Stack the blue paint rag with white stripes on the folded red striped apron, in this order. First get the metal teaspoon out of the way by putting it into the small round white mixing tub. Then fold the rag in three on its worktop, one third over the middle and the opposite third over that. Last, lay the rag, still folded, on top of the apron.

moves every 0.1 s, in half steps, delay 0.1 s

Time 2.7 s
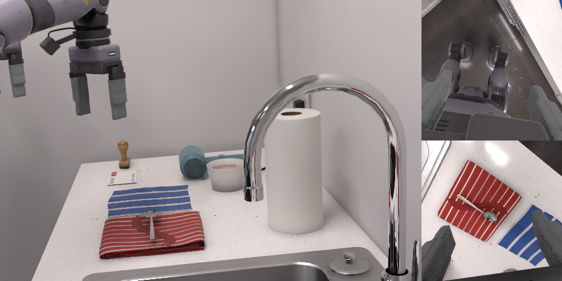C513 R444552535499600500423500564094e410507472 L378547600500600500577500436094e314504631

hold
R500500498
R503502495
R507504487502500500500
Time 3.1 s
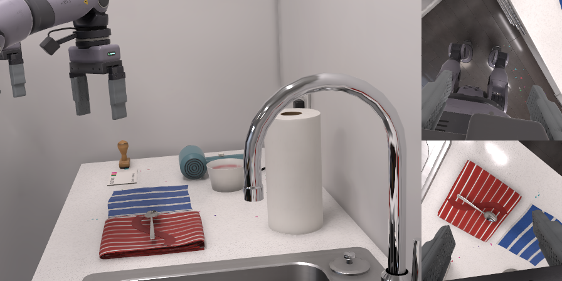C513 R444552534499600500423500564094e410507472 L378547600500600500577500436094e314504631

R514504477
R518506469504498499500
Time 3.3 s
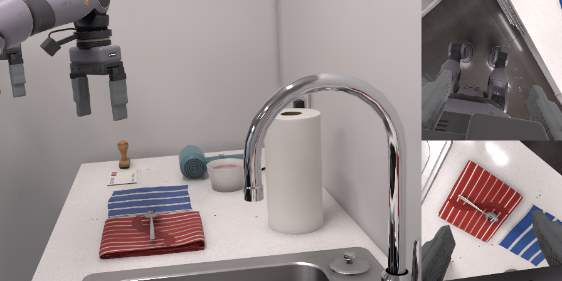C513 R445552532499600500423499564094e410509470 L378547600500600500577500436094e314504631

R519512463506498499500e495526470
R520518460504496499500
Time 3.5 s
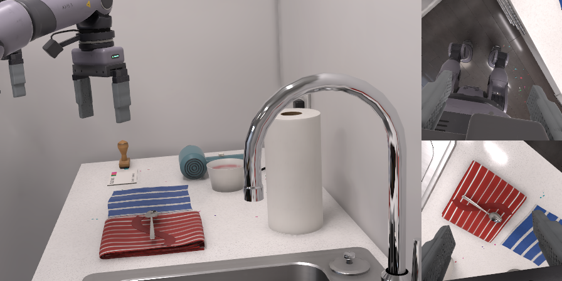C513 R447553530500600502423498564094e410511468 L378546600500600500577500436094e314504631

R523524456504494499500
R525530457506492501500
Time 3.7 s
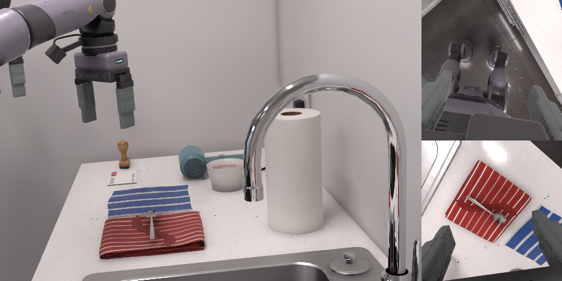C513 R449555525500600504422497563094e410514464 L378546600500600500577500436094e314504631

R524536459505490503500e509556471
R521542466505486503500e512562474
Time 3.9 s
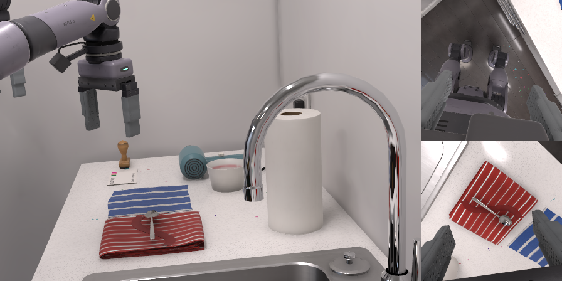C513 R452558520499600506420495560094e410520461 L378547600500600500577500436094e314504631

R519546474504484501500e515562481
R517548481504480501500e519562488
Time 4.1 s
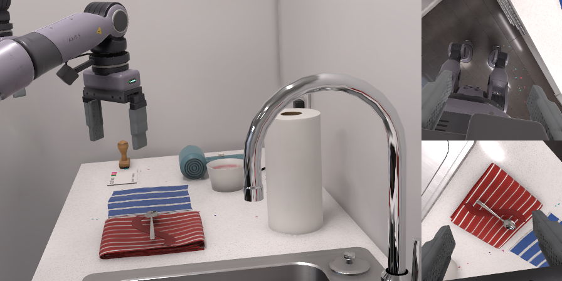C513 R455564516497600509416492554094e412530457 L378547600500600500577500436094e314504631

R516550492501476502500e522558495
R516550502500474502500e528556505
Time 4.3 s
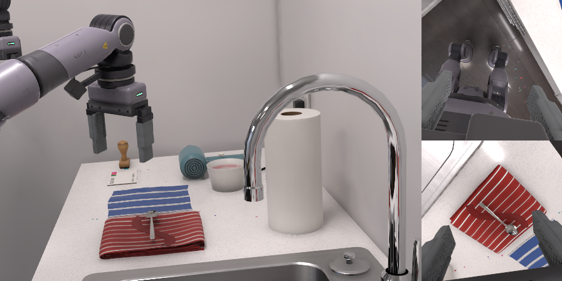C513 R456568514496599510413491549094e413534456 L378546600500600500577500436094e314504631

R516546510500474500500e529558509
R514540518500472498500e529548515
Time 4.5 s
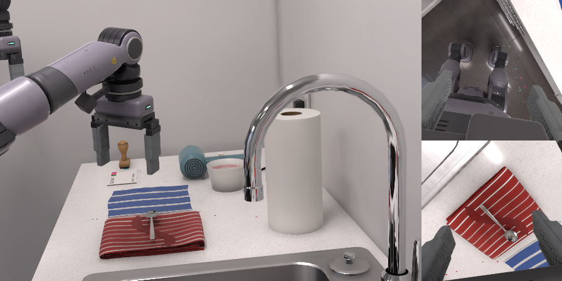C513 R458575515493599510408490537094e417543457 L378546600500600500577500436094e314504631

R511534521497470497500e528538519
R512528526495470495500e531532524
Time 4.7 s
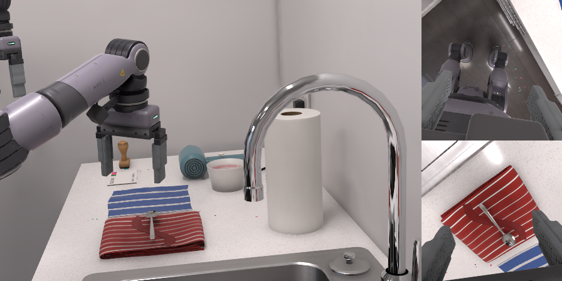C513 R459579516493599509405491530094e419546458 L378546600500600500577500436094e314504631

R512520528495472495500e527526523
R512514528496474493500e527518523
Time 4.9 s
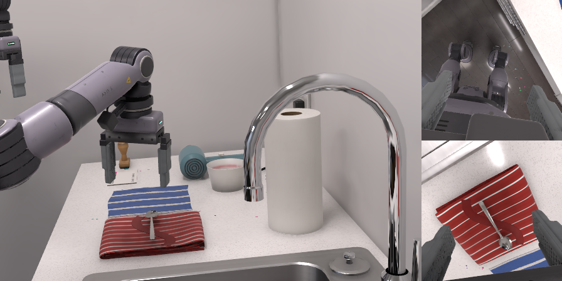C513 R461582520494600506401493515094e424550462 L378546600500600500577500436094e314504631

R510510525496478493500e522512522
R509506523495480495500e518508521
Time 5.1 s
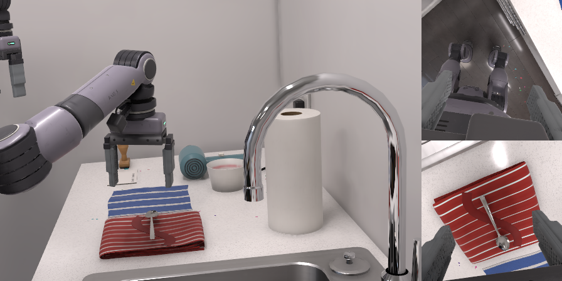C513 R462584523496600504400496506094e426552464 L378547600500600500577500436094e314504631

R506504516495484495500
R505502514497488495500
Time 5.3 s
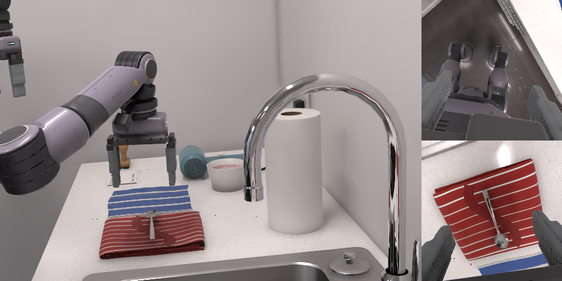C513 R463584525498600502400498498094e428553466 L378547600500600500577500436094e314504630

R504500509497492497500
R503500505
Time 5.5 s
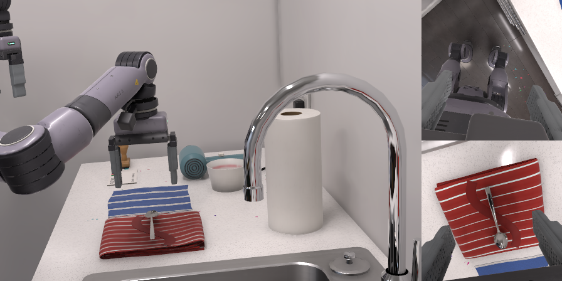C513 R464584527500600501400500494094e429553468 L378546600500600500577500436094e314504630

R501500502500498500500
hold
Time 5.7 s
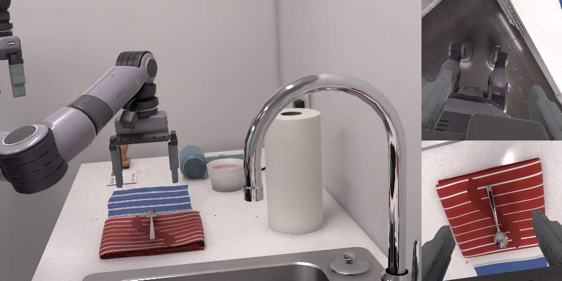C513 R464584527500600500400500493094e429553468 L378546600500600500577500436094e314504630

hold
R500516500500500500485
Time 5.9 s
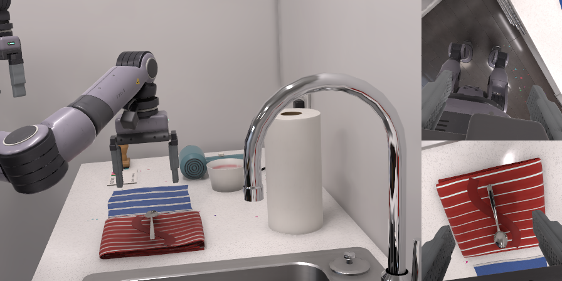C513 R464584527500600500400500493094e429553468 L378546600500600500577500436094e314504630

R500536500500500500460
R500554500500500498460
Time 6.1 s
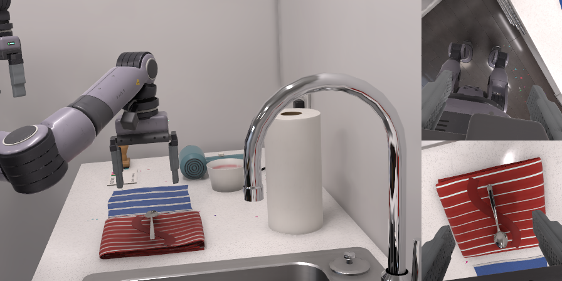C513 R464586527500600500400500493094e429553468 L378546600500600500577500436094e314504630

R500564500500500498460
R500556500500500500481
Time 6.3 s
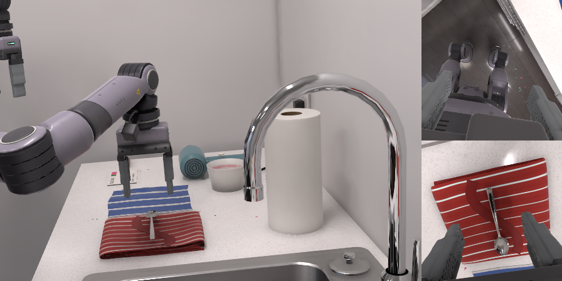C513 R464592527500600500400500493055e428553466 L378546600500600500577500436094e314504630

R500538500
R500518500
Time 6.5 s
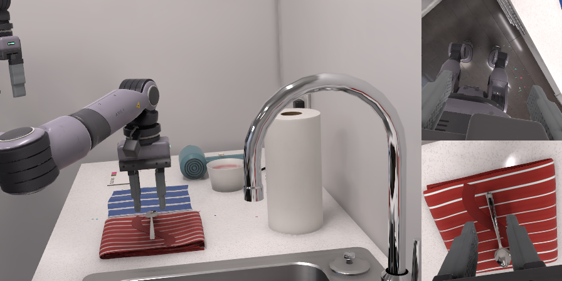C513 R464598527500600500400500493036e427553465 L378546600500600500577500436094e314504630

hold
R500500500
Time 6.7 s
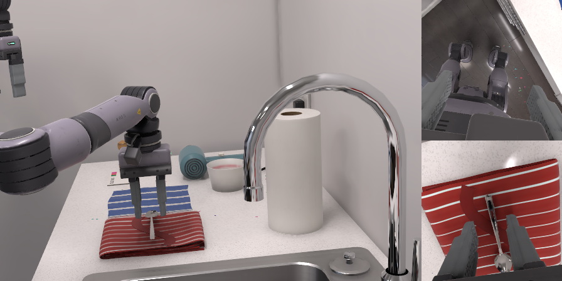C513 R464601527500600500400500493036e427553465 L378546600500600500577500436094e314504630

hold
R500502500
R499514498500498500500
R499528496500496500500
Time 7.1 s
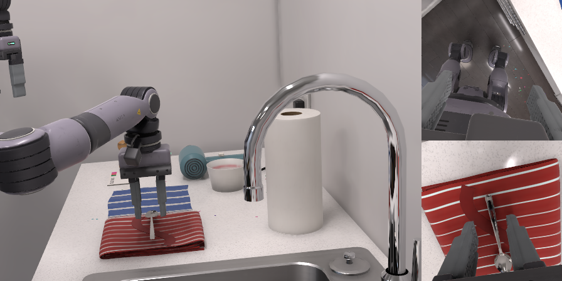C513 R464601527500600500400500493036e427553465 L378546600500600500577500436094e314504630

R499532496500496500500
R499532498
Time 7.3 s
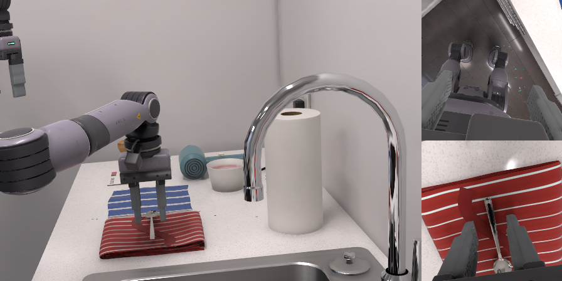C513 R464604526500600500400500491036e426552464 L378546600500600500577500436094e314504630

R500528500500498500500
R500522500
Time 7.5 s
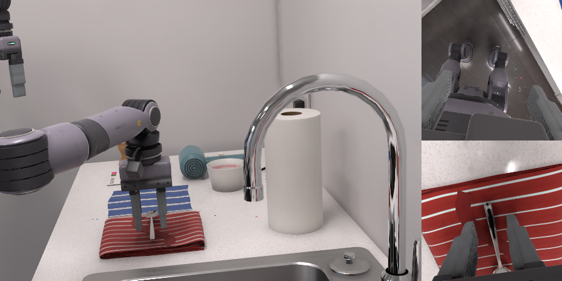C513 R463607526500600500400500490036e426552464 L378546600500600500577500436094e314504630

R500512500
R500504500
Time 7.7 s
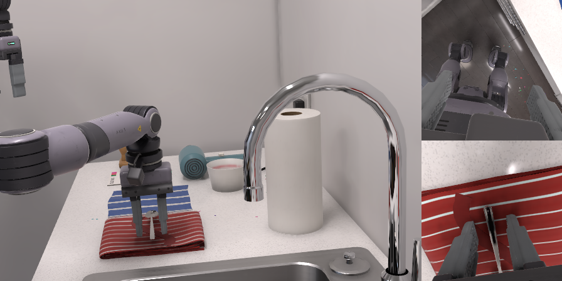C513 R463610526500600500401500490036e426552464 L378546600500600500577500436094e314504630

hold
hold
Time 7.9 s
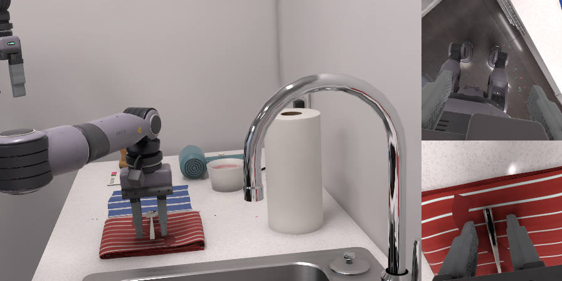C513 R463610526500600500401500490036e426552464 L378546600500600500577500436094e314504630

R500504500
R500508500
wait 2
R500506500
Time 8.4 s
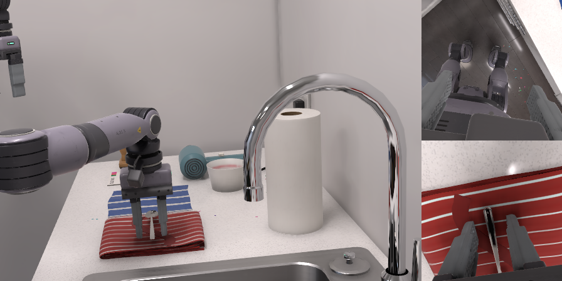C513 R463610526500600500401500490036e426552464 L377546600500600500577500436094e314504630

R500502500500500500464
hold
hold
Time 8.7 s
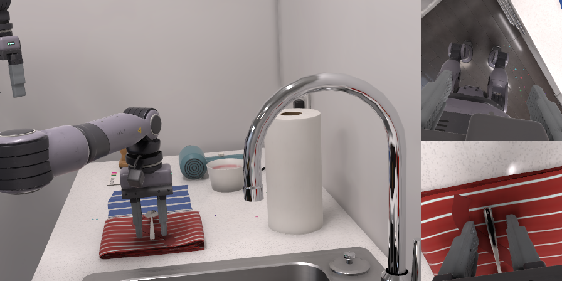C513 R463610526500600500401500490036e426552464 L378547600500600500577500436094e314504630

hold
hold
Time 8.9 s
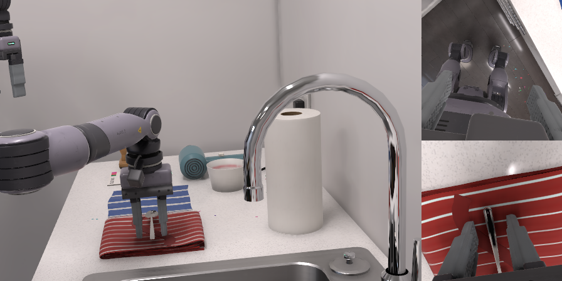C513 R463610526500600500401500490036e426552464 L378547600500600500577500436094e314504630

hold
R500498500
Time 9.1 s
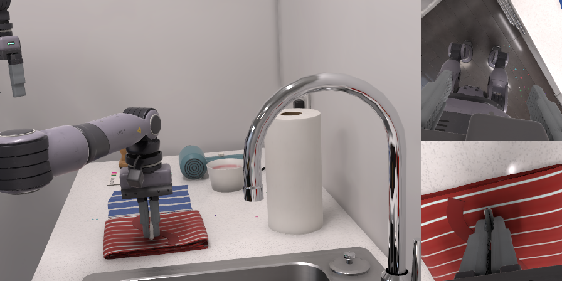C513 R463610526500600500401500490008e426552464 L378546600500600500577500436094e314504630

R500484500
R500464500
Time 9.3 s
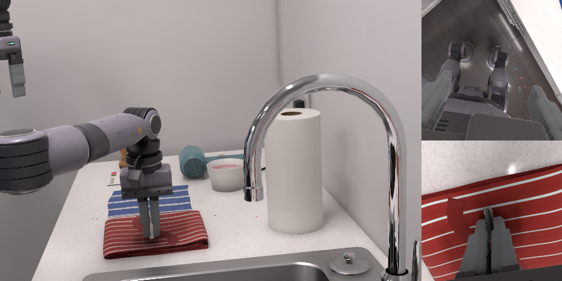C513 R463610526500600500401500490008e426552464 L378546600500600500577500436094e314504630

R500442500
R500428500
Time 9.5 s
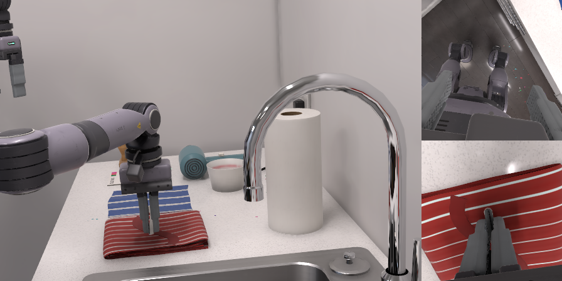C513 R463605526500600500401500490008e426552464 L378546600500600500577500436094e314504630

R500438500
R500458500500500500500
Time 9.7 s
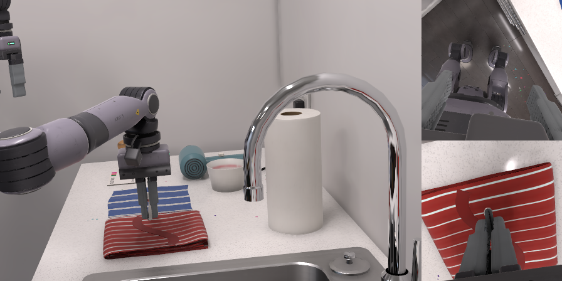C513 R463597526500600500401500490008e426552465 L378546600500600500577500436094e314504630

R500480498
R500494500
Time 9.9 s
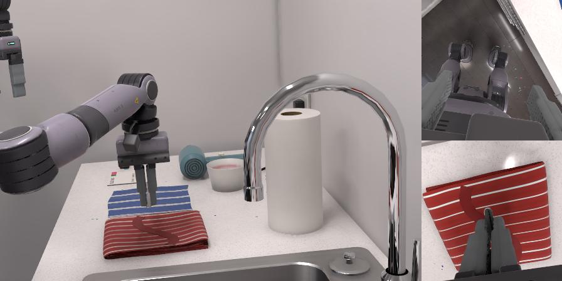C513 R463593526500600500401500490008e427552465 L378546600500600500577500436094e314504630

R500500500
hold
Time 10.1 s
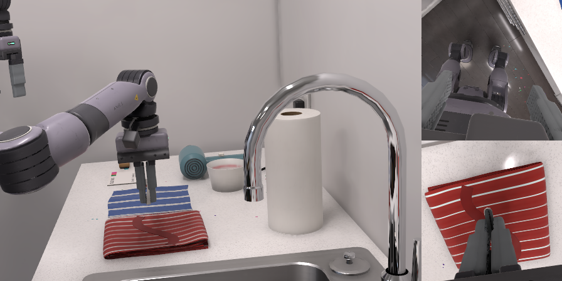C513 R463593526500600500401500490008e427552465 L378546600500600500577500436094e314504630

R501500502500498500500
R511498515499490496500
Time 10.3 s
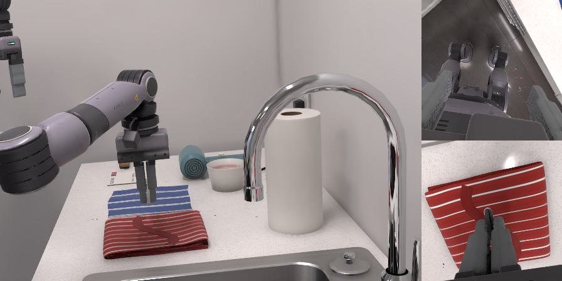C513 R463593526500600500401500489008e427552465 L378546600500600500577500436094e314504630

R523494532497480489500
R536490554492466482500
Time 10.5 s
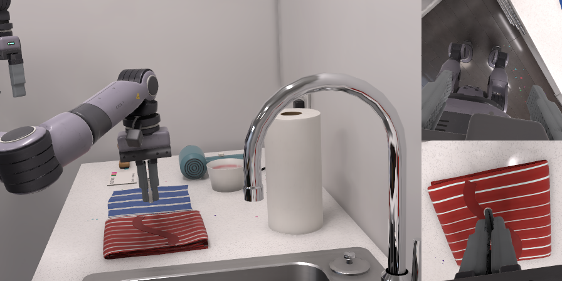C513 R465592528503600499401503484008e428553466 L378546600500600500577500436094e314504630

R547488571489456477500
R551486580489450477500e544512574
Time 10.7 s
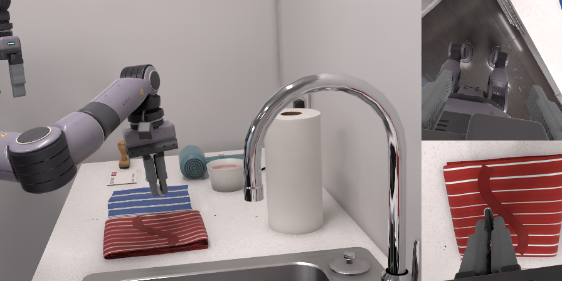C513 R471591537513599496407510465008e434555476 L378546600500600500577500436094e314504630

R552486583490450475500e536506572
R554484583490450473500
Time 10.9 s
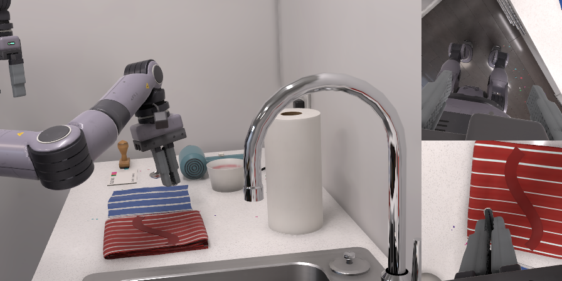C513 R477589546522597495417516447008e439556484 L378547600500600500577500436094e314504630

R554484583490448475500
R552484583490448475500
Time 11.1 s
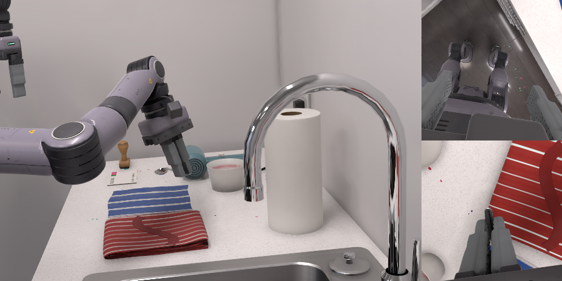C513 R483588555532595497430521431008e441557492 L378546600500600500577500436094e314504630

R552484584490448475500
R554484585490448475500
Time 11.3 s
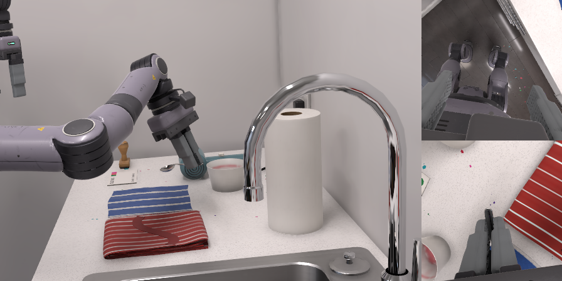C513 R487586562538592499443523421008e442557496 L378546600500600500577500436094e314504630

R554484585492448473500
R551484586492450473500
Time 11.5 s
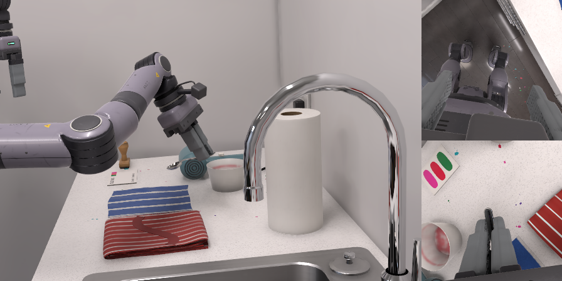C513 R494584574548587505467524409008e444557506 L378546600500600500577500436094e314504630

R551484588490448473500e504488552
R551484588490448475500
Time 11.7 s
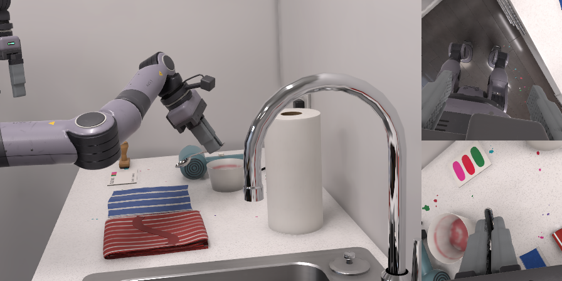C513 R498583582553584510482522404008e444557509 L378546600500600500577500436094e314504630

R551482586492448475500
R551484586492448473500
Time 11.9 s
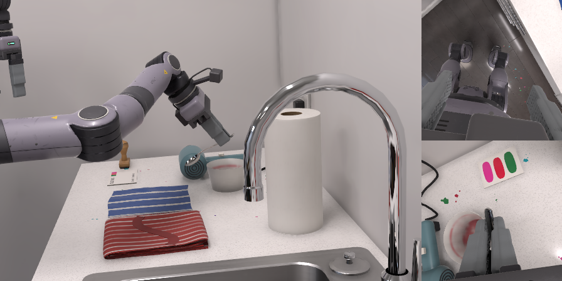C513 R504581591558580517504519402008e444555516 L378546600500600500577500436094e314504630

R551484588492448473500
R547484585492450475500
